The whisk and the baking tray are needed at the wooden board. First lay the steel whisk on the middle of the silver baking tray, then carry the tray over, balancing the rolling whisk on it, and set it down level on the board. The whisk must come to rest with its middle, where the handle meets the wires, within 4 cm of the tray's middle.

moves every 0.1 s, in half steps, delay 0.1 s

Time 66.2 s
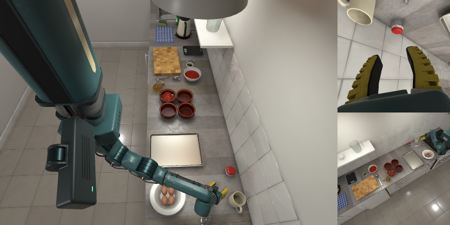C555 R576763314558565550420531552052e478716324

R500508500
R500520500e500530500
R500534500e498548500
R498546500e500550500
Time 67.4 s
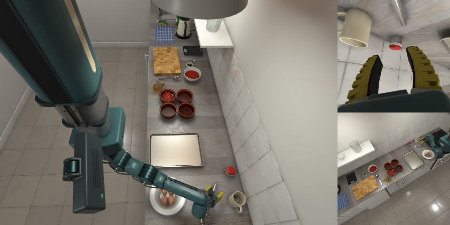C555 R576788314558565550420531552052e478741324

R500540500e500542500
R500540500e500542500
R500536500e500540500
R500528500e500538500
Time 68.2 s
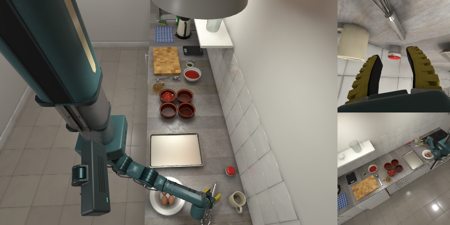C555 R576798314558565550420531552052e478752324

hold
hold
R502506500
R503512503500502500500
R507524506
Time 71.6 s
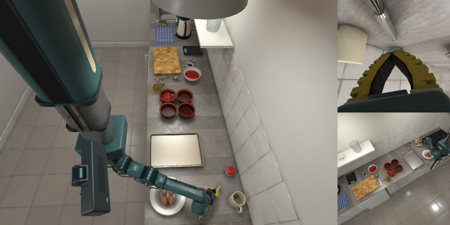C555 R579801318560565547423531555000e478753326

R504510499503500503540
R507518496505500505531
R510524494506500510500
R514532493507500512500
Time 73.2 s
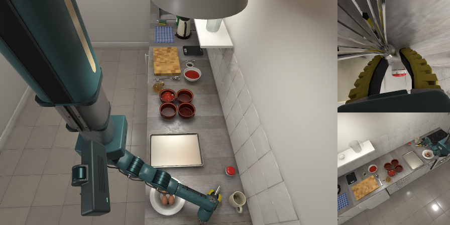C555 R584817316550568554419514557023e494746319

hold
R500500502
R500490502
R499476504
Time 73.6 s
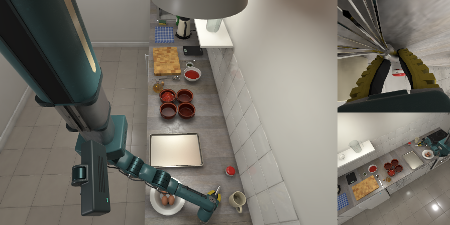C555 R584816316550568554419514557015e494746319

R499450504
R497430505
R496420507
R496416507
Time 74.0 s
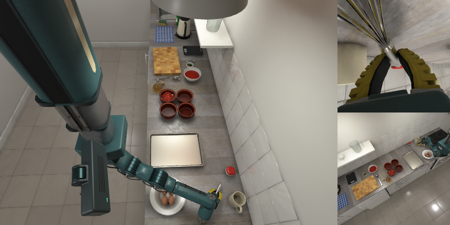C555 R583807317550568554419514557020e490746321

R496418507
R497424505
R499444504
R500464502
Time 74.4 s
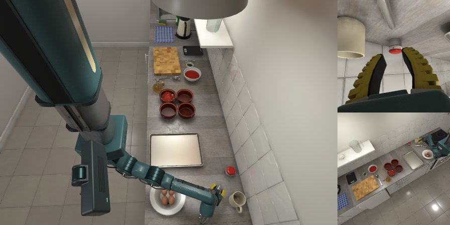C555 R582789318550568554419514558038e486743323

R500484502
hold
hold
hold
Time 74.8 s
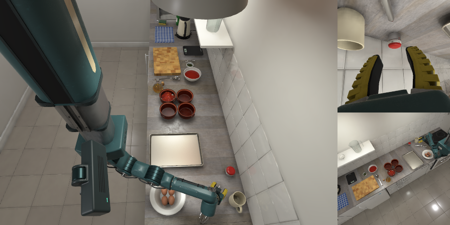C555 R582784319550568554419514557043e486741323

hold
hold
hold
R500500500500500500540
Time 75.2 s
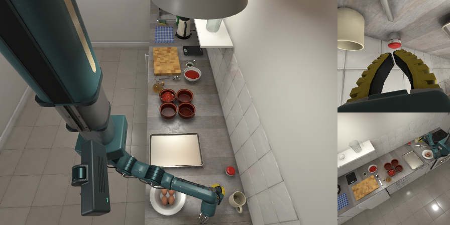C555 R582784319550568554419514557000e486741323

R500508500500500500540
R500518498500500500540
R503532497500500500537
R505546497
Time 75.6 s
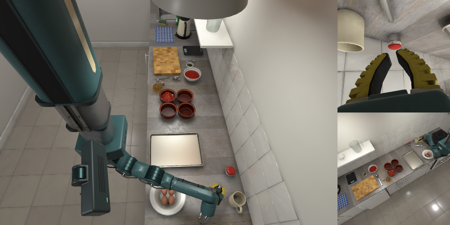C555 R582786319550568554419514557021e486742323

R503562497
R503572495
R506572493
R506568493
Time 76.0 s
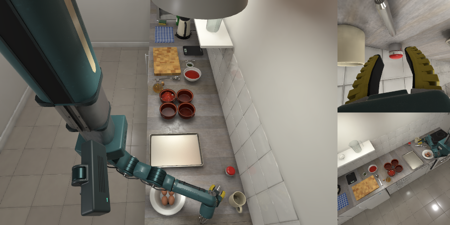C555 R583799318550568555419514557047e489744322

R503562495
R501552496
R502538499
R502526499500500500481
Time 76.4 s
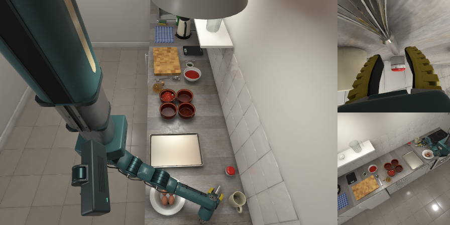C555 R584813317550567555419514557047e493746320

R500514498
R500508498
hold
hold
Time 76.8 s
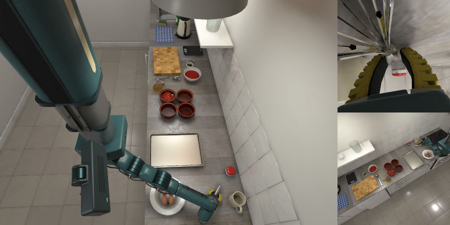C555 R584817317550567555419514557029e495745319

hold
R500502502500500500471
hold
hold
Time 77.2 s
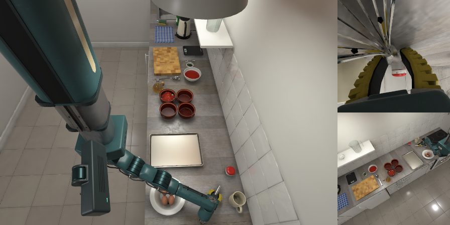C555 R584817317550567555419514557028e495745319

hold
R498498500
R498490501
R500476502
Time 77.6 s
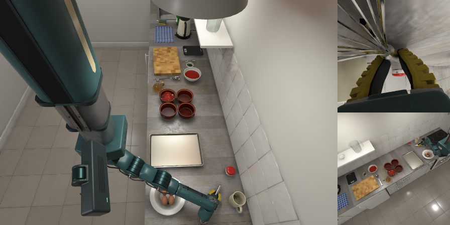C555 R584816317550567555419514557015e495746319

R499450504
R497430505
R496420507
R498414508
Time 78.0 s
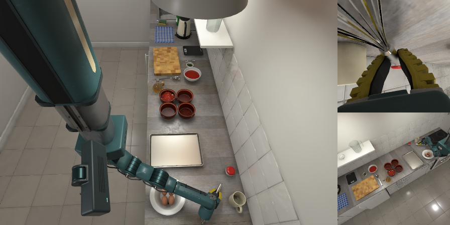C555 R584807317550567554419514557015e491745321

R496416507
R497424505
R499444504
R501462502
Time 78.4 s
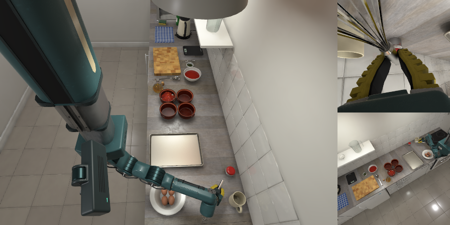C555 R583789319550567554419514557015e487742323

R500482502
hold
hold
hold
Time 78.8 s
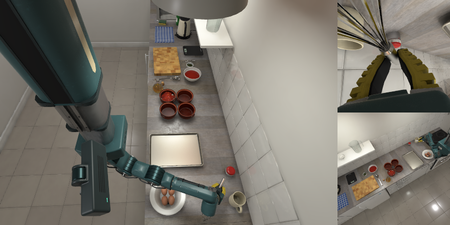C555 R583784319550567555419514557015e487741323

B496500500
B488500500
B479500500
B471500500
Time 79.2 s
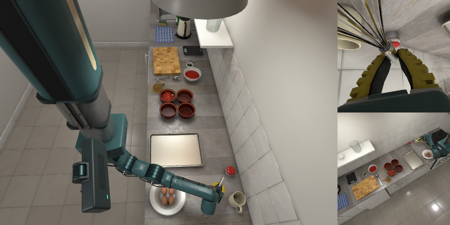C555 R583784322550567555419514557015e487741325

B463500500
B456500500
B450500500
B445500500
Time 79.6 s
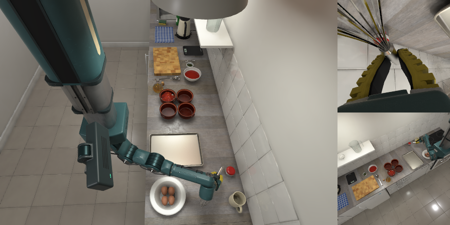C555 R582784342550567555419514557015e486741347

B440500499
B436500499
B433500500
B431500500
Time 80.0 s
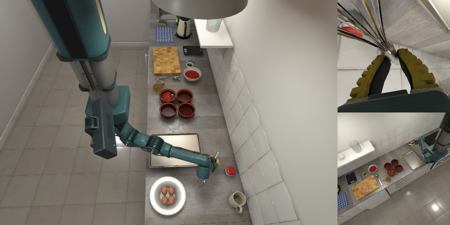C555 R580784370550567555419514557015e484741374

B430499500
B431499500
B432500500
B434500500
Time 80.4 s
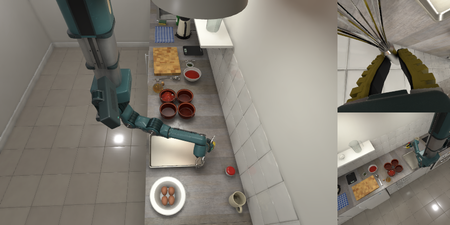C555 R579784401550567555419514557015e483741405

B437500500
B442500500
B447500499
B453500499
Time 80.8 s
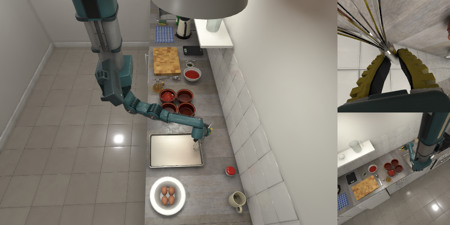C555 R578784424550567555419514557015e482741425

B460500500
B468500500
B475499500
B483499500
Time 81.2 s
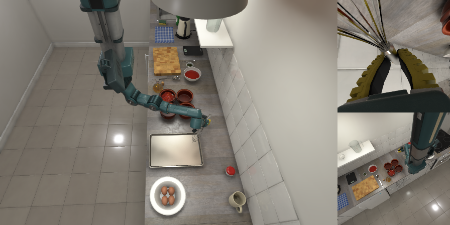C555 R577784440550567554419514557015e481741443

B491501500
hold
hold
hold
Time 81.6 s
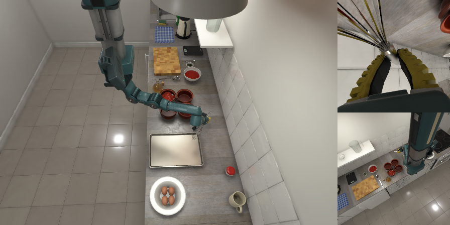C555 R577784444550567554419514557015e481741448

hold
hold
R498500500
R491502494500502500500
R482506483
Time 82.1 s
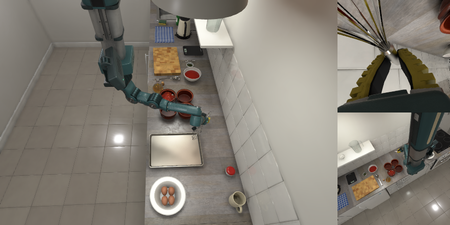C555 R577784443550567554419514557015e480741448

R464512470500504500500
R451514457500508500500
R435520447500510500500
R427522438500510500500
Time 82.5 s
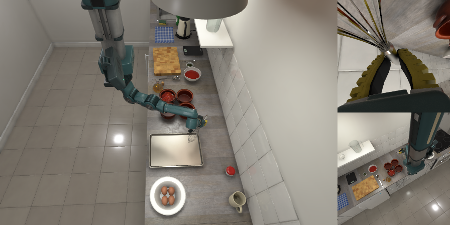C555 R570786437552567552422514561015e474744447

R423524435502510500500
R423524435501510502500
R423524435500510502500
R423524435500512500500
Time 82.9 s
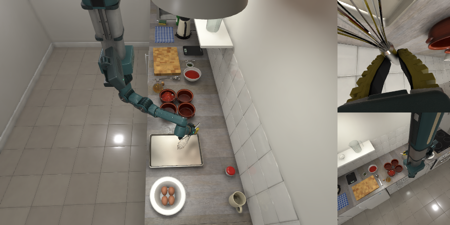C555 R553791423557567548427514567015e463749445

R425526436500512500500
R431528439500510502500
R442534450500508502500
R457540465500506500500
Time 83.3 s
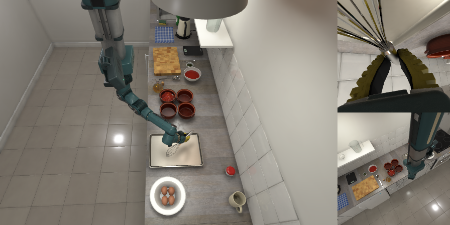C555 R537797409560567543433514573015e454753443

R474546479
R488546489500502500500
R497538495
R498528500
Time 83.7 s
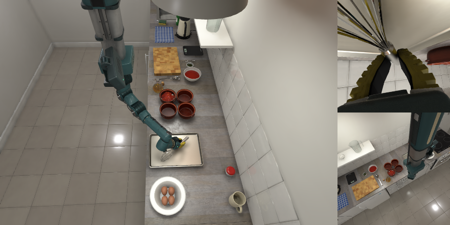C555 R531806403562567542435514575015e452756441

R500516500
R500510500500500500530
hold
hold
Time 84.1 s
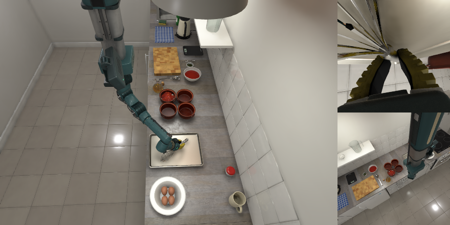C555 R531811403562567541435514575018e452757440

hold
hold
hold
hold
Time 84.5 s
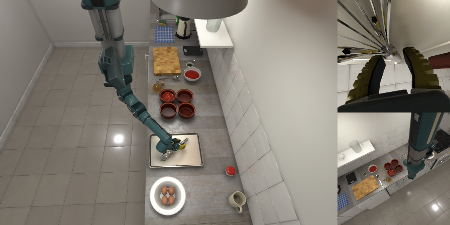C555 R531811403562567541435514575040e452757440

hold
R500488500
R496474501
R494452500
R490436499498500500500
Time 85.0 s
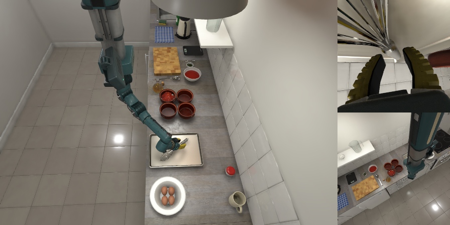C555 R530808403562567541435514575040e452756441

R480428497495500497500
R468434496491498494500
R456452493486498488500
R449472489482496483500
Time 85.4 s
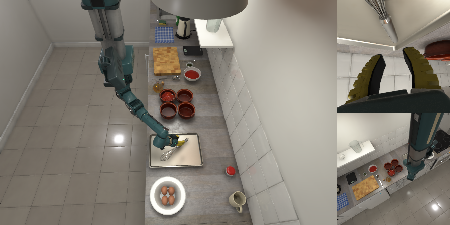C555 R526794403564567538436519574040e447754444

R438490491476496480500
R433498487473496477503
R431502487471496476500
R432504485471496476500
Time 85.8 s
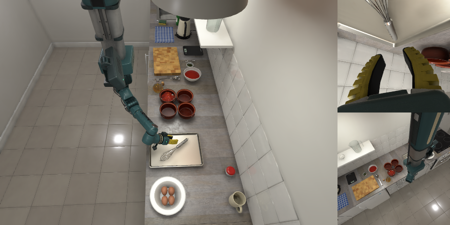C555 R511790400574562527440544566044e435757455

R431502487473496477500
R431502487473496477500
R433502487471496476500
R433504487471496476500
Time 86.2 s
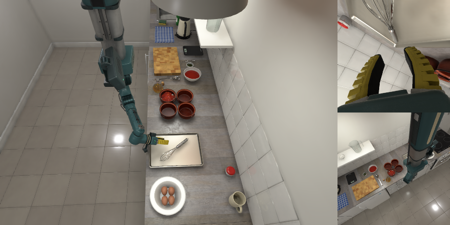C555 R496790396584552516448567553044e429759462

R431502487473496477500
R431500487471496476503
R431502487471496476500
R433504487473494477500
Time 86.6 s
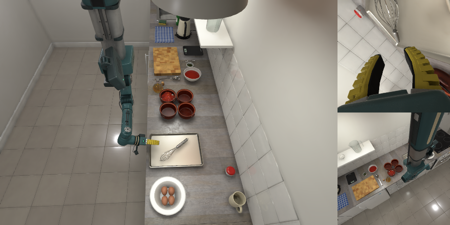C555 R482790393591540509460584537045e428761465

R439510487472494479500
R447522489474496479500
R462538495477496484500
R476552496478496488500
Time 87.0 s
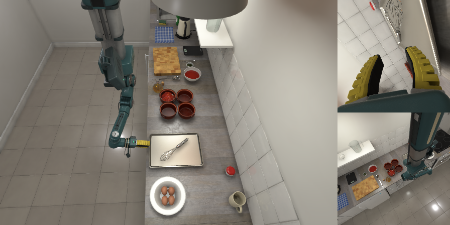C555 R469793391597525505474595517048e427765462

R492560498482496491500
R500560498485496494500
R508548500488498497500
R510534501494500499500
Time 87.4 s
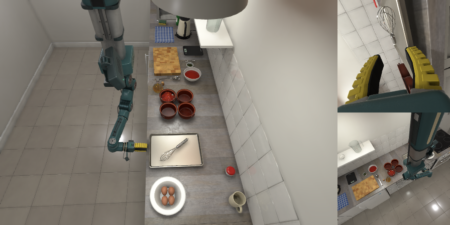C555 R466805390598518505482598502048e426769457

R510520501498500500500
R508510500
hold
hold
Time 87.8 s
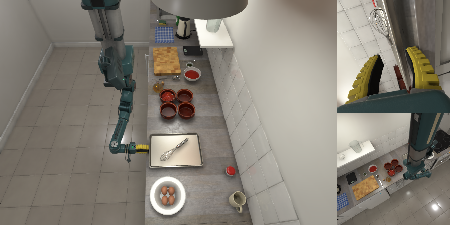C555 R468810390598517505483599499048e426771456

hold
hold
hold
R504502501
R510502501500500498500
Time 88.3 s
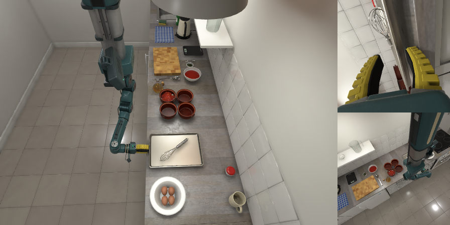C555 R468810390598517505483599500048e426771456

R515504500499500496500
R516504500499500496500
R516504500501500496500
R514502501501500496500
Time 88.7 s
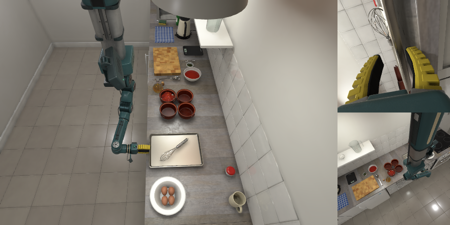C555 R471811390599515505485599499047e426771456

R512502501
R512502501501502496500
R512502501
R512502503501500496500
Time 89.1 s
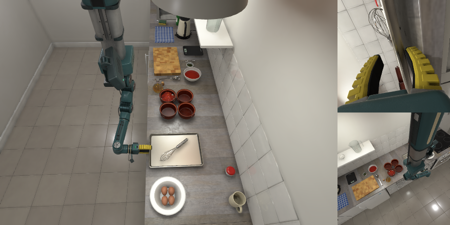C555 R473811390599512505488599500047e426772456

R514502501
R516502502
R516502504500500498500
R516502504
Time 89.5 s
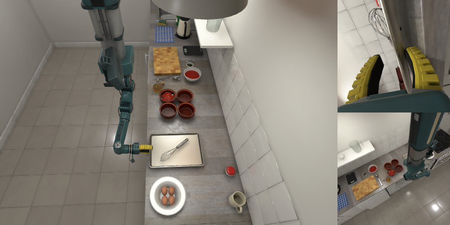C555 R475811390599512505488599500047e426772456

R516502502
R516502502501500496500
R516502502
R516502502
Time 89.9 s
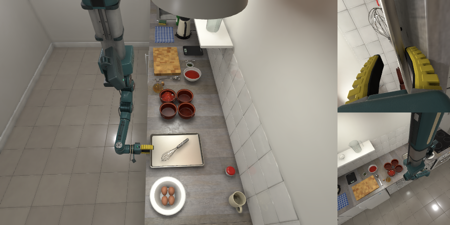C555 R477811390599511505489599500047e427772457

R516502502
R516502502
R516502502
R517502504
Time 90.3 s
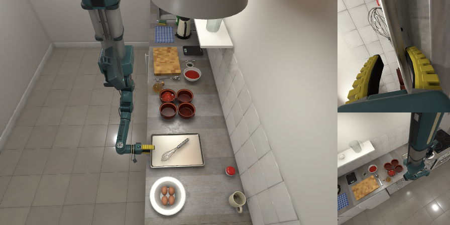C555 R478811390599511505489599500047e427772457

R517502504
R516502504
R516502502
R516502502
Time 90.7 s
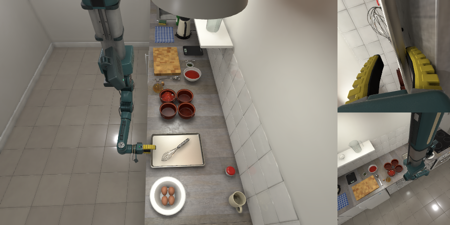C555 R481811391599511505489599500047e427772457

R516502502
R516502502501500496500
R516502502
R516502502
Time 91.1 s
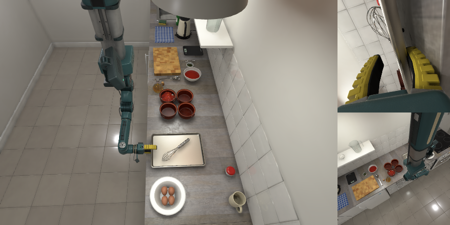C555 R482811391599510505490599500047e427772457

R516502502
R516502502
R516502502
R518502502501498496500
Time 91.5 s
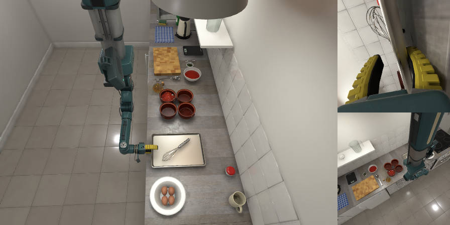C555 R485811391599510505490599500047e428772457

R516502504
R516502502
R516502502
R516502502
